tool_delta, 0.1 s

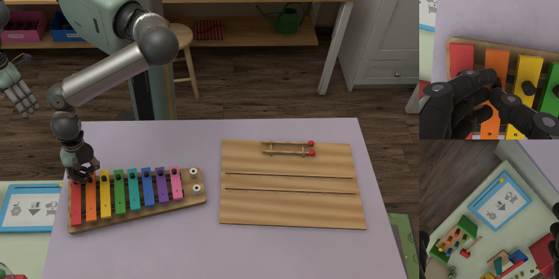R -609 1005 954, 0 100 0, 78 0 -63, 126, tips 0 -75 145, 23 74 147, 0 74 147, -23 74 147. L -375 1111 740, -1 100 1, 98 1 18, 0, tips 0 8 144, 23 -2 145, 0 -6 147, -23 -2 145. Base. Camera 1210, 0 79 62, 100 -1 0

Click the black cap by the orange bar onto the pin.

R500500500 L500505509500500500500t500498500i500500500m500503499r500500500 B500500500
